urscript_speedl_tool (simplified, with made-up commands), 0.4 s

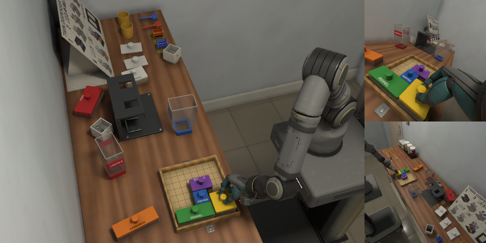R 119 1044 578, -42 89 -17, -39 -1 92, 5, tips 13 26 104, 13 50 105, 5 37 56. Base. Camera 1962, 0 77 64, 100 1 0

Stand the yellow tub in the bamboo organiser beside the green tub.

speedl(in_tool([-0.010, -0.002, 0.018, 0.00, 0.00, 0.00]), a=5)
rq_move(255)
set_thumb([0.000, 0.000, 0.000])
set_index([0.000, 0.000, 0.000])
set_middle([0.000, 0.000, 0.000])
set_base([0.000, 0.000, 0.000])
